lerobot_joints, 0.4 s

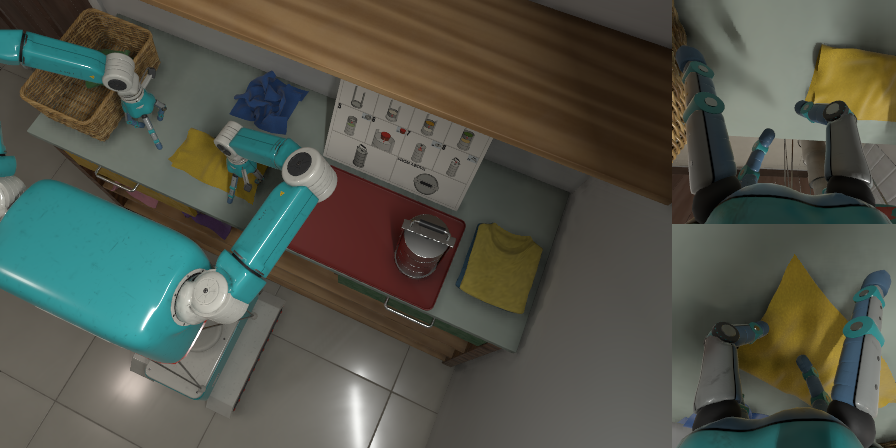R joints 98 37 -101 102 95 -63 -4, 425 -90 19, 1 0 -100, 8 100 0, 48, tips 0 -31 123, 92 0 112, 0 30 124, -93 0 111. L joints 118 56 -116 111 -67 59 21, 430 196 120, 0 0 -100, 75 -67 0, 36, tips 0 25 123, 92 0 112, 0 -24 123, -97 0 108. Torso joints 381. Base. Camera -44 -583 1330, 31 14 -94, 40 -92 0
{"right_j1.pos": 98.1, "right_j2.pos": 37.0, "right_j3.pos": -101.2, "right_j4.pos": 102.2, "right_j5.pos": 94.9, "right_j6.pos": -62.7, "right_j7.pos": -3.8, "right_grip.pos": 38, "right_thumb_x.pos": 0.0, "right_thumb_y.pos": -30.6, "right_thumb_z.pos": 122.6, "right_index_x.pos": 91.7, "right_index_y.pos": 0.0, "right_index_z.pos": 112.4, "right_middle_x.pos": 0.0, "right_middle_y.pos": 30.5, "right_middle_z.pos": 123.7, "right_ring_x.pos": -93.2, "right_ring_y.pos": 0.0, "right_ring_z.pos": 111.3, "left_j1.pos": 118.1, "left_j2.pos": 56.5, "left_j3.pos": -115.9, "left_j4.pos": 111.1, "left_j5.pos": -66.6, "left_j6.pos": 59.2, "left_j7.pos": 21.2, "left_grip.pos": 28, "left_thumb_x.pos": 0.0, "left_thumb_y.pos": 24.9, "left_thumb_z.pos": 122.9, "left_index_x.pos": 92.2, "left_index_y.pos": 0.0, "left_index_z.pos": 112.1, "left_middle_x.pos": 0.0, "left_middle_y.pos": -24.5, "left_middle_z.pos": 123.0, "left_ring_x.pos": -96.6, "left_ring_y.pos": 0.0, "left_ring_z.pos": 108.0, "t1.pos": 380.7, "forward.pos": 0.0, "left.pos": 0.0, "turn_left.pos": 0.0}

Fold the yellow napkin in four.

{"right_j1.pos": 101.1, "right_j2.pos": 39.8, "right_j3.pos": -100.9, "right_j4.pos": 104.4, "right_j5.pos": 97.7, "right_j6.pos": -63.7, "right_j7.pos": -4.8, "right_grip.pos": 35, "right_thumb_x.pos": 0.0, "right_thumb_y.pos": -29.5, "right_thumb_z.pos": 123.6, "right_index_x.pos": 95.6, "right_index_y.pos": 0.0, "right_index_z.pos": 108.8, "right_middle_x.pos": 0.0, "right_middle_y.pos": 28.8, "right_middle_z.pos": 123.6, "right_ring_x.pos": -95.4, "right_ring_y.pos": 0.0, "right_ring_z.pos": 109.0, "left_j1.pos": 116.8, "left_j2.pos": 55.0, "left_j3.pos": -114.8, "left_j4.pos": 110.5, "left_j5.pos": -67.4, "left_j6.pos": 59.7, "left_j7.pos": 15.3, "left_grip.pos": 29, "left_thumb_x.pos": 0.0, "left_thumb_y.pos": 25.0, "left_thumb_z.pos": 122.9, "left_index_x.pos": 96.1, "left_index_y.pos": 0.0, "left_index_z.pos": 108.1, "left_middle_x.pos": 0.0, "left_middle_y.pos": -24.9, "left_middle_z.pos": 123.0, "left_ring_x.pos": -96.6, "left_ring_y.pos": 0.0, "left_ring_z.pos": 107.9, "t1.pos": 380.1, "forward.pos": 0.0, "left.pos": 0.0, "turn_left.pos": 0.0}
